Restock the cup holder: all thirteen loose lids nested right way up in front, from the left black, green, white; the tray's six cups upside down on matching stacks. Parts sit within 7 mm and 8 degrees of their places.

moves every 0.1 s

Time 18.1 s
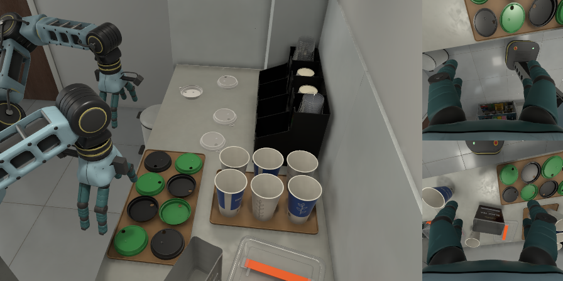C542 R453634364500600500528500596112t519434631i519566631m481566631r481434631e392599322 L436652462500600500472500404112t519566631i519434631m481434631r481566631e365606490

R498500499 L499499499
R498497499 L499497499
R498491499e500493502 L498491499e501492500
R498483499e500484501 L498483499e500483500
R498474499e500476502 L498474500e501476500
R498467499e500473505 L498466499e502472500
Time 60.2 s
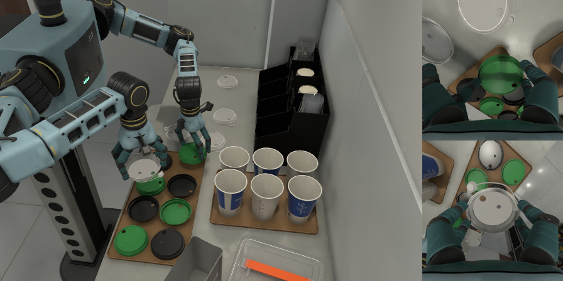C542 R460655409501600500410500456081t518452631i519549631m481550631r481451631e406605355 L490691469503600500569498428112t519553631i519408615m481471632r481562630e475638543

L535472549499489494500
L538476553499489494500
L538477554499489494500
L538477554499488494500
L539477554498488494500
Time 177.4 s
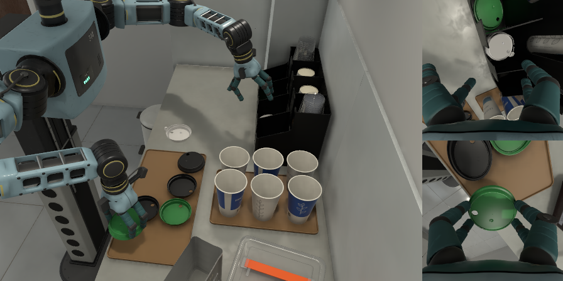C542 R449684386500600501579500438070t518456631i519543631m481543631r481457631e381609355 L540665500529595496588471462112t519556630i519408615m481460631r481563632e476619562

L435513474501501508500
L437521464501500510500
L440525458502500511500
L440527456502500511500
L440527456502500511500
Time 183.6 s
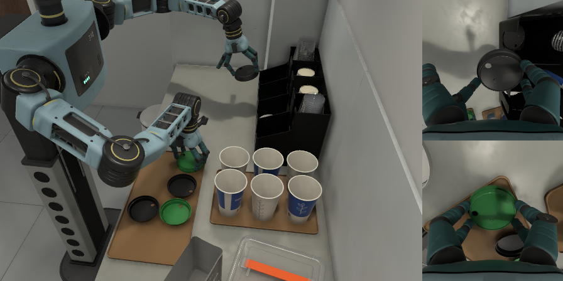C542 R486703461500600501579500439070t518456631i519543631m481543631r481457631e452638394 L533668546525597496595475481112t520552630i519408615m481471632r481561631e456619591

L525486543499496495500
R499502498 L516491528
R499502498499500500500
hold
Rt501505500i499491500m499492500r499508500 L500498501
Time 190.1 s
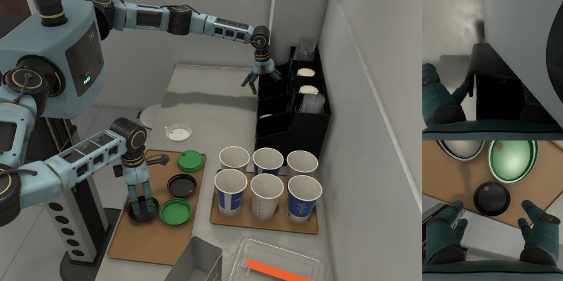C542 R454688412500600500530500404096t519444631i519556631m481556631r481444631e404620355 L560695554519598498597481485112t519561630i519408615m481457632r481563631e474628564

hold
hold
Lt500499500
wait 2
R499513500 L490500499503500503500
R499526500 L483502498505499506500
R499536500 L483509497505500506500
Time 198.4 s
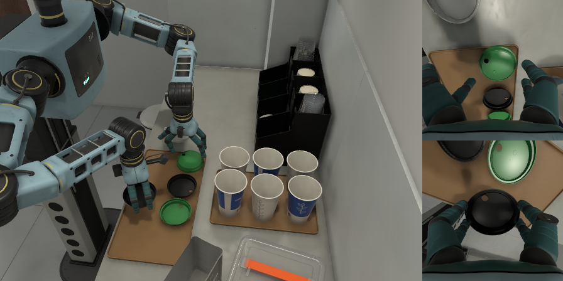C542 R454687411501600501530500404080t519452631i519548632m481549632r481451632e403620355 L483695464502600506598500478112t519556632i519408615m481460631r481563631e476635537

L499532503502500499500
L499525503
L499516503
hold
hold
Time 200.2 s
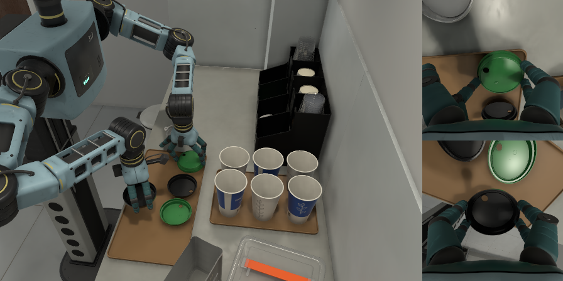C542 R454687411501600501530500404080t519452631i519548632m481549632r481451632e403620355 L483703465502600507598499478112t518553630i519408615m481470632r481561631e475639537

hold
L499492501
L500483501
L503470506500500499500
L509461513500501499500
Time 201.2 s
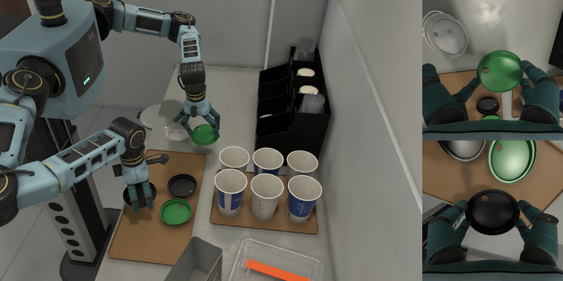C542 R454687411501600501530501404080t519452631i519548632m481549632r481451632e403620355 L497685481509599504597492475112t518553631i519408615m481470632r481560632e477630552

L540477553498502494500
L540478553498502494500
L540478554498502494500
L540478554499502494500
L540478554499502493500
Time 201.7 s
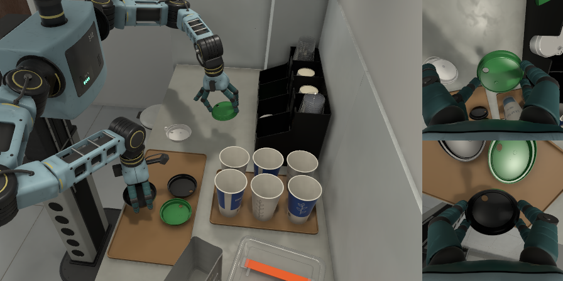C542 R454687411501600501530501404080t519452631i519548632m481549632r481451632e403620355 L514676502517599501595484473112t518553631i519408615m481470632r481560632e472624570

L540478554499502493500
L540478553498502493500
L540478553498502493500
L539478552498502494500
L535480548498501494500
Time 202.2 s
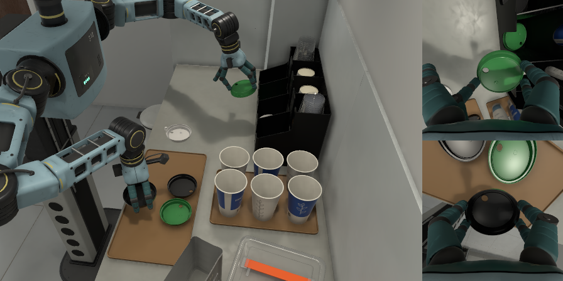C542 R454687411501600501530500404080t519452631i519548632m481549632r481451632e403620355 L530668523525597497592475471112t518553631i519408615m481470632r481560632e466620581

L530483540499501495500
L519489527
hold
hold
L500499501500500499500
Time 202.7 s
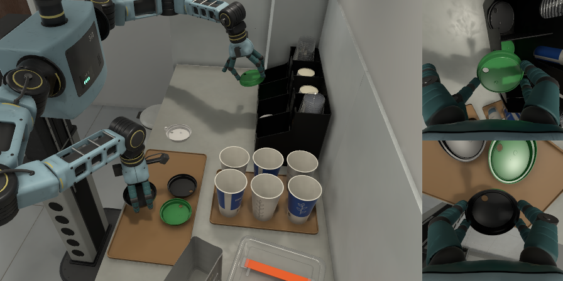C542 R454687412501600501530500404080t519452631i519548632m481549632r481451632e403620355 L537664532529596496591471470112t518553631i519408615m481470632r481560632e464618584

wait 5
L498499499
hold
Rt499505500i501493501m501490501r501509501
hold
hold
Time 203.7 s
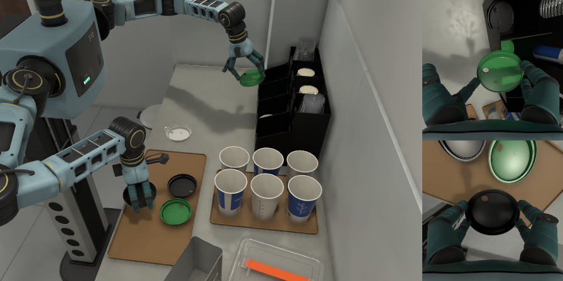C542 R454687412501600501530500404080t519452631i519548632m481549632r481451632e403620355 L537664531529596496591471470112t518553631i519408615m481470632r481560632e464618584

Ri501493500m501490500r501508500 L514503498
Ri501492500m501490500r501508500 L529506496
Ri501493500m501490500r501508500 L543510494
Ri501493500m501490501r501509501 L548515494
L541526495
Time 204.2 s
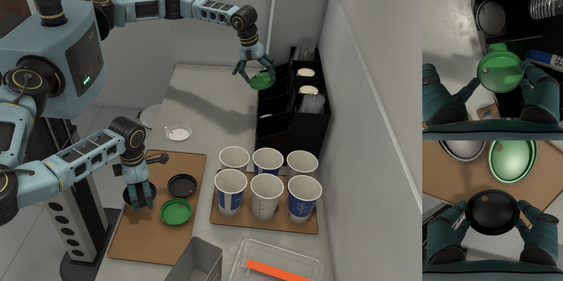C542 R454687412501600500530500404080t518452631i519548631m481549631r481451631e403620355 L548667530528596496591472470112t518553631i519408615m481470632r481560632e470619576

L528538497
L515547499
L506552500501500500500
L503551501501500506500
L503547500502500511500
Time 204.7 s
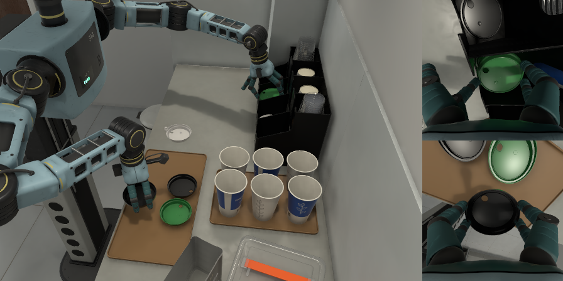C542 R454687412501600501530500404080t518452631i519548631m481549632r481451632e403620355 L556683529527596496591473470112t518553631i519408615m481470632r481560632e474626566

L503539500502500512500
L501531499502500509500
L499519500501500505500
hold
L498503501
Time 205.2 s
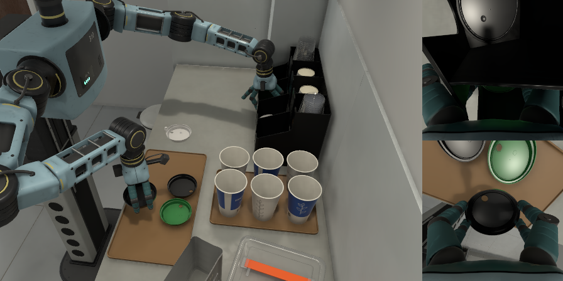C542 R454687411501600501530500404080t518452631i519548631m481549632r481451632e403620355 L557697529514599498594486469112t518553631i519408615m481470632r481560632e477629553

hold
hold
hold
Lt500507500i500501501m500487500r500503500
Lt500511499m500483499
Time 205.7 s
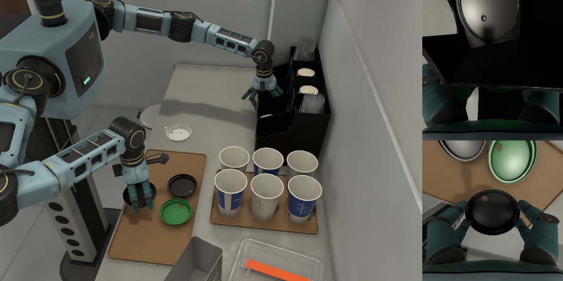C542 R454687411501600501530500404080t518452631i519548631m481549632r481451632e403620355 L557697529514599498594486469112t518556631i519408615m481465633r481561632e477629553

Lt500512498m500482499r500503500
Lt500502500i500501502m500493500r500501500
Lt500495500m500503500r500499500
Lt500490501m500507501
Lt500495500i500500499m500506500
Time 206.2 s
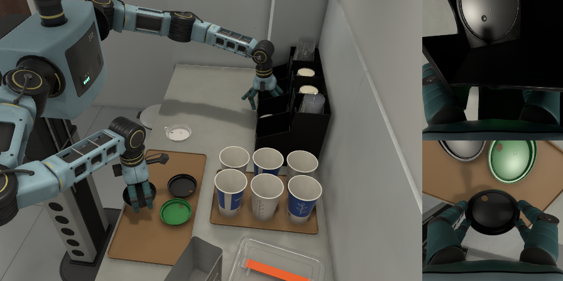C542 R454687411501600501530500404080t518452631i519548631m481549632r481451632e403620355 L557697529514599498594486469112t518555631i519409616m481458632r481562632e477629553

Lt500499500i500497497
Lt500502500i500497496m500502500
Lt500502500i500497497
Li500501500
Li500504503
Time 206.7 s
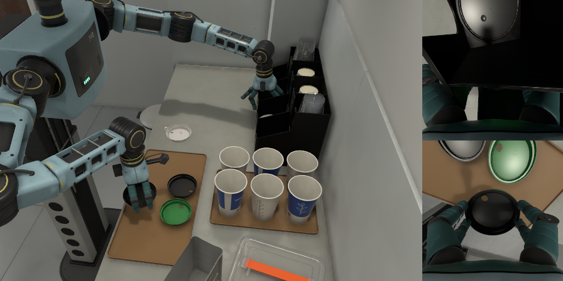C542 R454687411501600501530500404080t518452631i519548631m481549632r481451632e403620355 L557697529514599498594486469112t518557631i519406613m481461632r481562632e477629553

Li500504503
hold
L494500501501500500500i500497498
L485501502502500500500i500497498
L482503503
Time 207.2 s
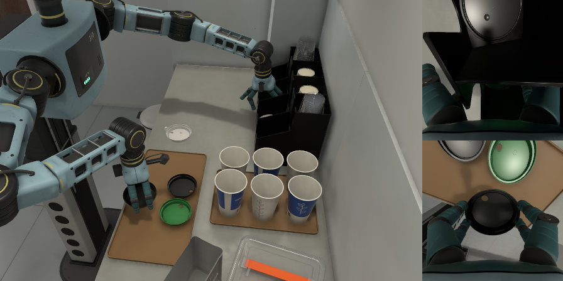C542 R454687411500600501530501404080t518452631i519548631m481549632r481451632e403620355 L555697529514599500594486469112t518557631i519407614m481461632r481562632e476629555

L484507503
L491508502t500499500i500501501m500500499
L496508501r500501499
L499505500m500499499
L501503500501500500500
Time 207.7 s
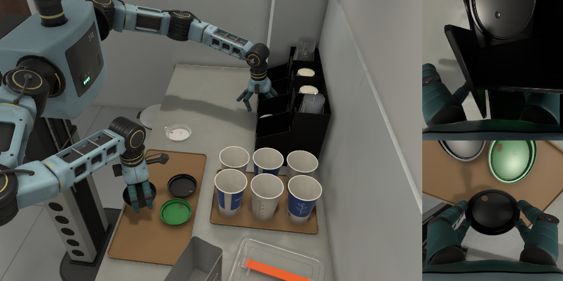C542 R454687411501600501530500404080t518452631i519548631m481549632r481451632e403620355 L552700529514599500594486469112t518556631i519407615m481460631r481564630e475631559

L501502500
L502501500r500497502
Lr500495503
L500501500r500492503
L498501500500500501500r500490503
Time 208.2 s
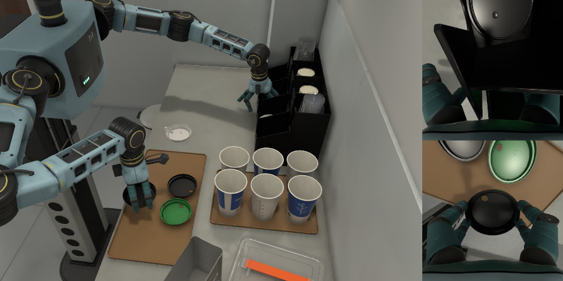C542 R454687411501600501530500404080t518452631i519548631m481549632r481451632e403620355 L553700529515599500594486469112t518556631i519408615m481460631r481565631e475631558

L496501501r500488503
L495502501r500488503
Lr500487503
hold
Lr500489502
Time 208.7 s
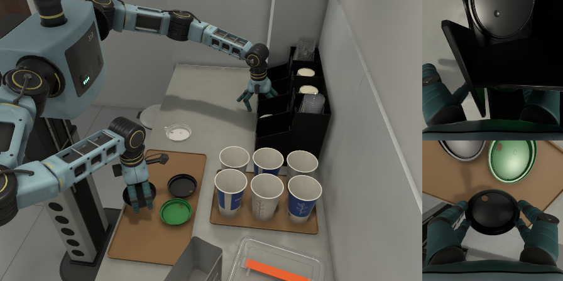C542 R454687411501600501530500404080t518452631i519548631m481549632r481451632e403620355 L552700529515599500594485469112t518556631i519408615m481460631r481562631e475631559

hold
Lr500490502
L498500502r500491503
L497488502501500500500r500492503
L497472503500500498500r500492504
L497455503499500492500r500496503
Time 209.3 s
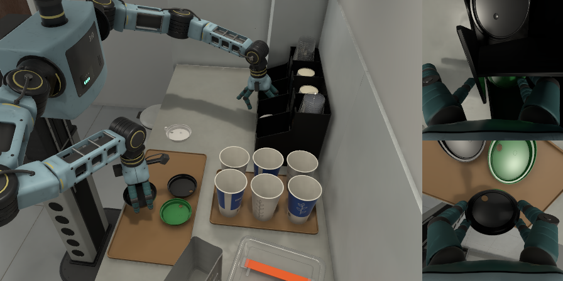C542 R454687411500600501530501404080t518452631i519548631m481549632r481451632e403620355 L552695529517599500594484469112t518556631i519408615m481460631r481556634e474630561

L497443503497500487500r500504499
L496437500497500489500r500507497
L496436497
L496444490
L496457485r500502499
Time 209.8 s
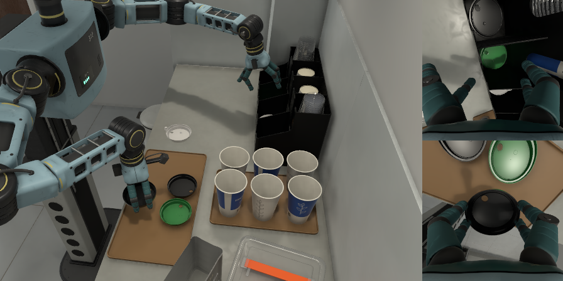C542 R454687412501600501530500404080t518452631i519548631m481549632r481451632e403620355 L551672528528596497591473470112t518556631i519408615m481460631r481562631e472622572

L497473486
hold
L498494497
hold
hold
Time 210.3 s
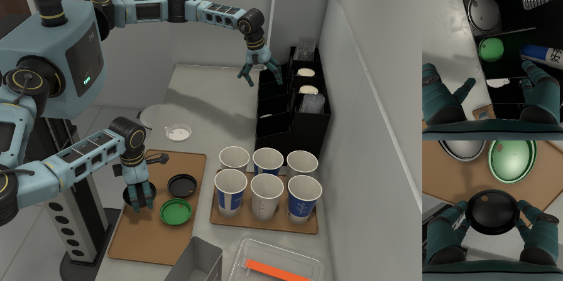C542 R454687411501600501530500404080t518452631i519548631m481549632r481451632e403620355 L551667525527596497591473470112t518556631i519408615m481460631r481563631e473619570

hold
hold
R507493512508503499500 L483495502499500499500e492496515
R516486525517505499500 L467490503498501498500
R525478539526508498500 L454487501492501499500
R531473548533509498500 L450488497485501501500
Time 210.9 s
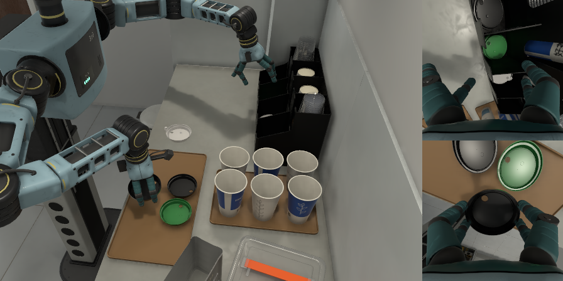C542 R458684418502599515525514404080t518452631i519548631m481549632r481451632e405620355 L544665525529595494591470470112t518556631i519408615m481460631r481563631e469618578

R535471553537510498500e514502503 L453489491475500504500
R538470555539510498500e517503504 L458491485467501507500
R539470555540510499500e518509505 L462492481462501510500
R539469555540509500500e521514507 L464492479460502511500
R538470556540509501500 L464491478459502512500
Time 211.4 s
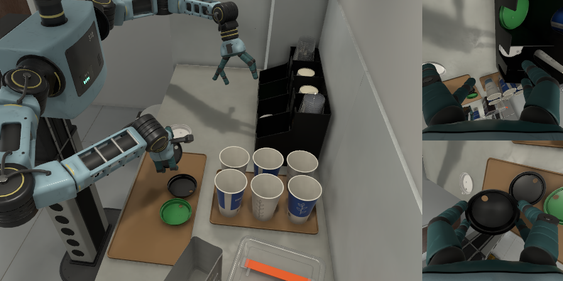C542 R471674438507582556515555418080t518452631i519548631m481549632r481451632e412623357 L528661519523589460593468481112t518556631i519408615m481460631r481563631e456621591

R538470556541508502500 L464491478459502513500
R538471556541508503500 L465491478459503514500
R539471556541507504500 L465492478460504514500
R539471556541506505500 L466493477460504515500
R538472555540505505500t501505500i499492501m499490501r499508500 L466494477461505516500
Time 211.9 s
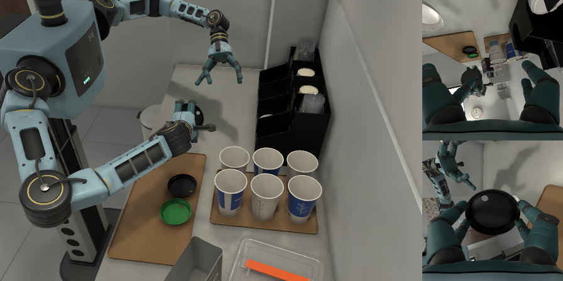C542 R487661462511541590506591458080t518452631i519548631m481549632r481451632e424635365 L513658509506558419597478492112t518556631i519408615m481460631r481563631e446625598

R533476550536504504500 L467494476461507517500
R527480541529503503500 L467494475462508516500
R517487526520502502500 L470494472467507514500
R508493513 L474495469473506512500
L481497466483504508500
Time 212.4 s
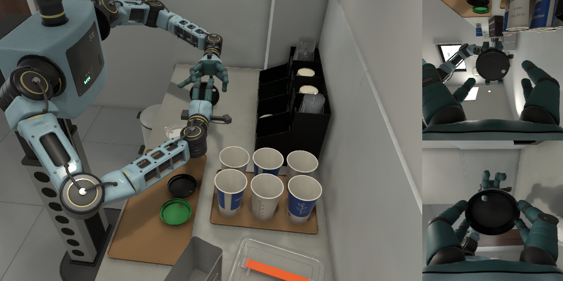C542 R499652479512502599500600498080t520452631i519548632m481549632r481451631e431650378 L500655498489508401599497489112t518556631i519408615m481460631r481563631e444636596

L487498466
R499499500501501500500 L491498469
L494499475
L496499484499500500500
hold
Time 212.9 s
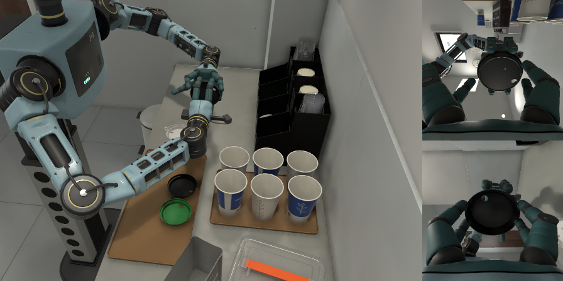C542 R500651479513500599499600500080t520452631i519548632m481549632r481451631e431651379 L496654487487500401599500487112t518556631i519408615m481460631r481563631e447641591

R498500500
hold
hold
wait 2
Lt500497501m500513500r500497500
hold
